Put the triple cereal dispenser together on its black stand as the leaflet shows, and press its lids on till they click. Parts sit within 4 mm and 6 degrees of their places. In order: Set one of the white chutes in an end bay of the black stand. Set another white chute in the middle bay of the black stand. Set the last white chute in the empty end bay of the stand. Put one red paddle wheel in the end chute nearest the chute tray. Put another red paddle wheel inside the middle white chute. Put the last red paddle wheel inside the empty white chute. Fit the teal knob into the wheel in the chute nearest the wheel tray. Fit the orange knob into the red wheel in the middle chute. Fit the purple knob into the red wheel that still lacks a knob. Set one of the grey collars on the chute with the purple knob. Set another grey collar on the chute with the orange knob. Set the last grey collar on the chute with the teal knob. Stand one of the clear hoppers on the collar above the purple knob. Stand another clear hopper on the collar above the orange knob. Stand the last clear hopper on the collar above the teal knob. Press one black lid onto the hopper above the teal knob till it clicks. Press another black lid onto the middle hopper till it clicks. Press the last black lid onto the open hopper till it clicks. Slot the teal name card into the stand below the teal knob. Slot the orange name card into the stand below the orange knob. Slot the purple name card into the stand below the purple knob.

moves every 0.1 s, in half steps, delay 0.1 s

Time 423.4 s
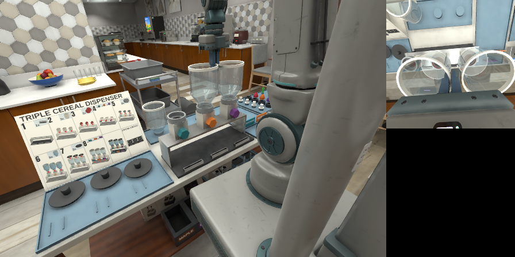C530 R521539429499600499585501553004e546460348

R500504500
hold
hold
R500500500500500500512
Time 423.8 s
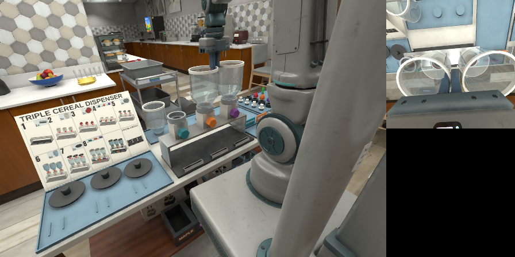C530 R521541429499600499585501553004e546460348

hold
hold
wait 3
R500476500
R500452500
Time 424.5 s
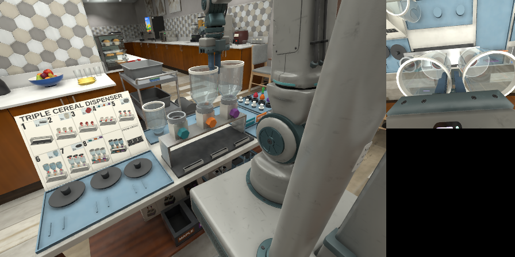C530 R521541429499600499585501553016e546460348

R497438503
R489442506
R462454520
R437468533500500500497
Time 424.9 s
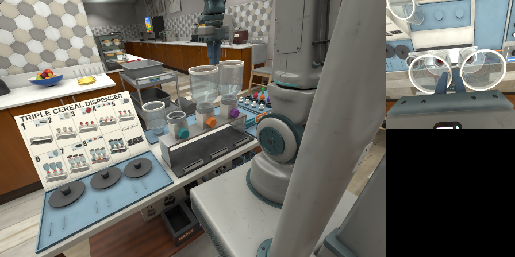C530 R520530429499600499585501553016e547460347

R415482548
R407488553
R401494555
R399498554
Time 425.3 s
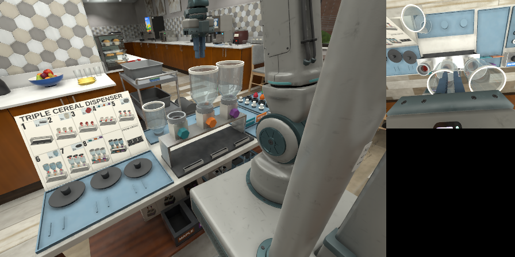C530 R505525438500600499585501553013e539463358

R399502554
R401508555
R404522554
R407538553
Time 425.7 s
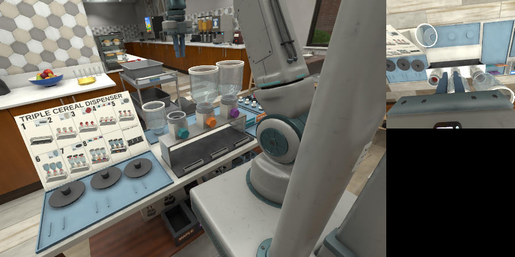C530 R485525449500600499585501553013e527470373

R416554546
R427568540
R444578532502500501500
R456582524
